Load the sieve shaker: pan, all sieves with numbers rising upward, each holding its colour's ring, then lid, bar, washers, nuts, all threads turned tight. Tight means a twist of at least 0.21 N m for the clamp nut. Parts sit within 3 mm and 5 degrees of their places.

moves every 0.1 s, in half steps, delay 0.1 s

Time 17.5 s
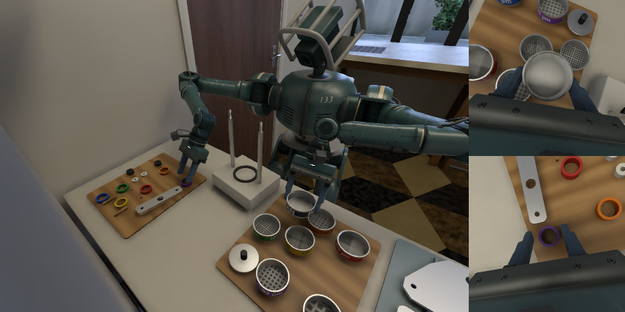C536 R445632399459584464434500575049e444575490 L537621356468581452417500556076e625571351

L472494607503498499500e410474513
L476496609e405478520
L474498608500502500500e403480525
L463500604500508500500e400486533
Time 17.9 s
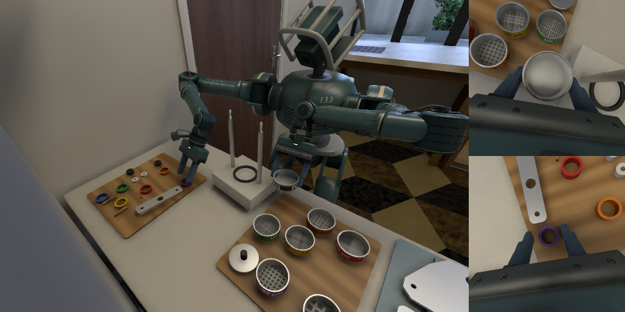C536 R445632399459584464434500575049e444575490 L531619379469582452416500554076e605565354

L449502601500516500500e404488539
L436500591500524500500
L432500579502528501500
L444502558502524501500
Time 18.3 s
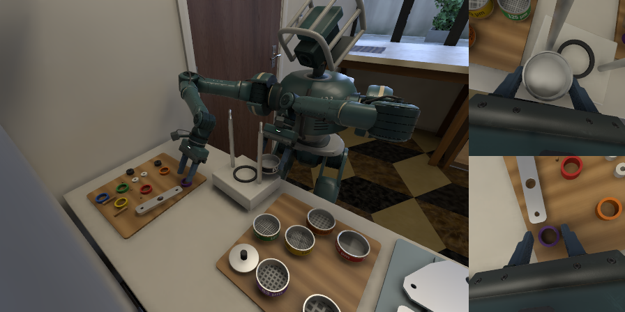C536 R445632399459584464434500575049e444575490 L520619400463582456424501565076e585562362

L462502537499518502500
L483500517
L496498505
hold
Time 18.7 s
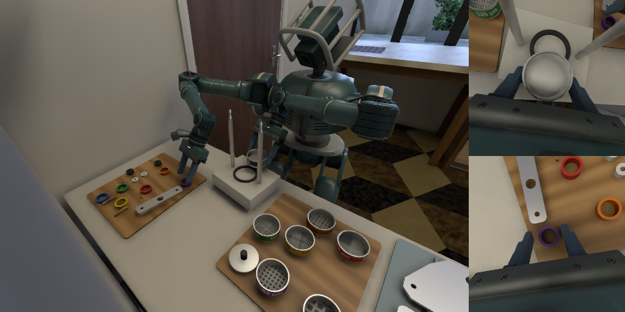C536 R445632399459584464434500575049e444575490 L513620407458582460431500573076e577563367

hold
L491500490
L480498480
L466498466500502500500
L458498458
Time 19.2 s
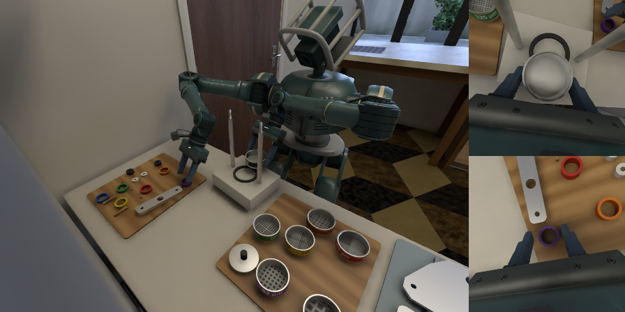C536 R445632399459584464434500575049e444575490 L511619404458582460431500573076e577563366

L459504461
L468510471
L483518483
L494520493
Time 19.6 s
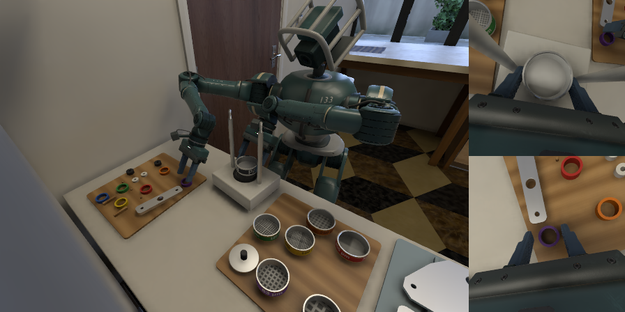C536 R445632399459584464434500575049e444575490 L503621397458582461432500573076e578566365

L498518499
L499514502500500500510
L502506501500500500505
L502502501
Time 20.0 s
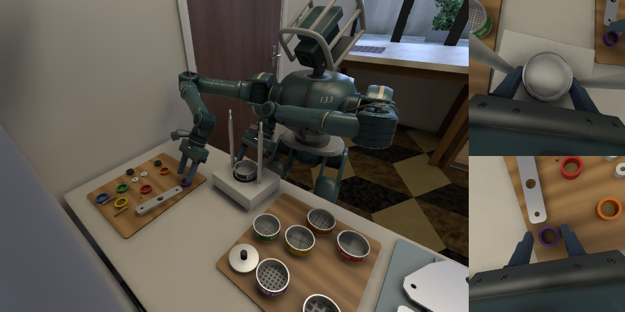C536 R445632399459584464434500575049e444575490 L502624396458582461432500573082e577568364

L500500500
hold
hold
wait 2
L506486507
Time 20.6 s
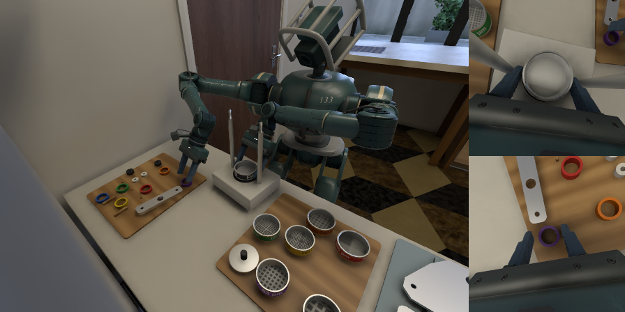C536 R445632399459584464434500575049e444575490 L502625396458582461432500573081e577568364

L516474515
L536472522e513474501
L555478523501498498500
L564486501
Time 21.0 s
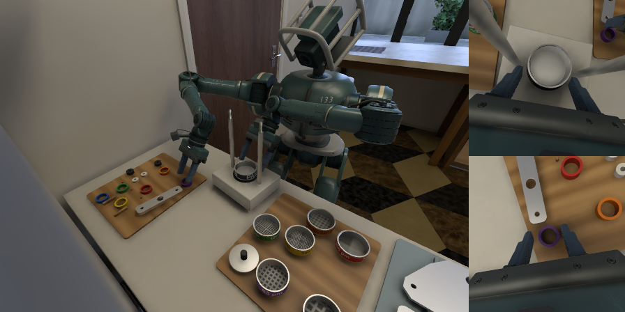C536 R445632399459584464434500575049e444575490 L507620399458582461432500573081e578565365

L567494470500498500500
L568498440
L566498422500500500506
L549500410
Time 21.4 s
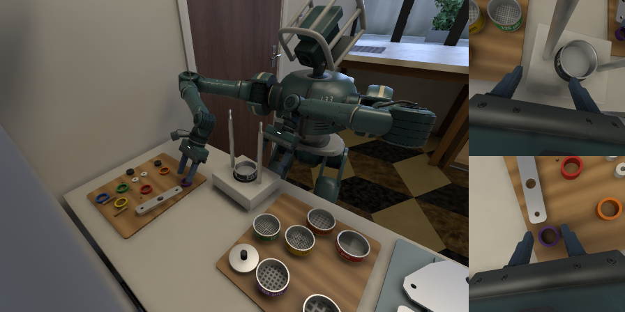C536 R445632399459584464434500575049e444575490 L522618391458582460431500573082e591564358

L531502401e597516475
L512502395501502498500
L497502394500506500500
L486506396498510499500
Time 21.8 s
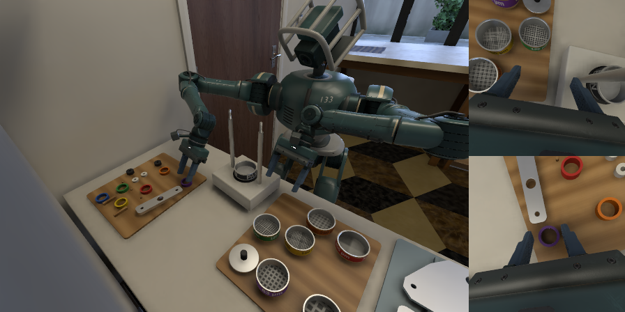C536 R445632399459584464434500575049e444575490 L527619370457582462433499574087e612568352

L479508396498512499500
L475508396500514500500e525516497
L475508396500516500500
L474506398497516501500
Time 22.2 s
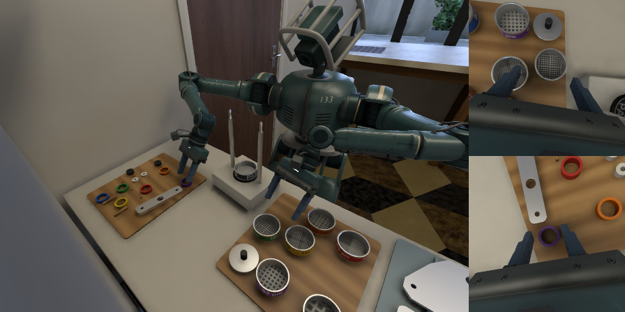C536 R445632399459584464434500575049e444575490 L523620347454582466440500580087e621573350

L476508399499514502500
L476508399500514500500
L475508401500514500500
L477512414498512499500
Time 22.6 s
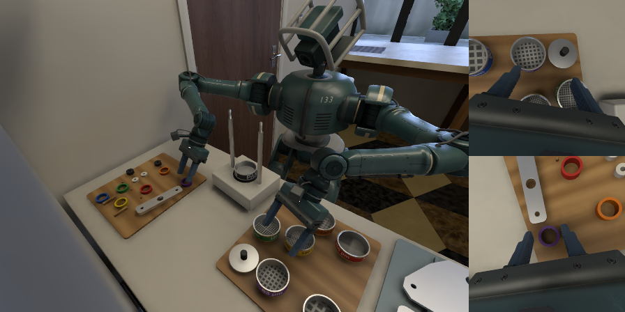C536 R445632399459584464434500575049e444575490 L518622325451582472449500586087e620578350

L482520429497510501500
L487528456499508502500
L492530482
L496518499
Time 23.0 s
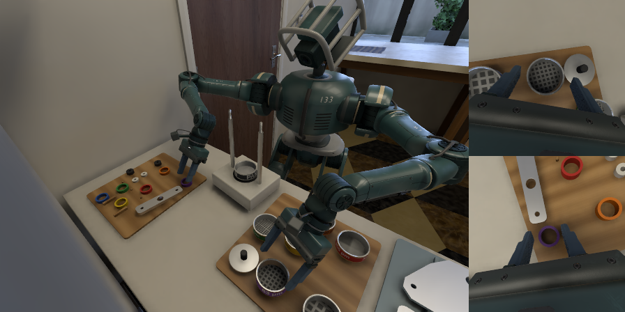C536 R445632399459584464434500575049e444575490 L514627312449582475456500590087e614583349

L499506502
hold
hold
hold
L497508501
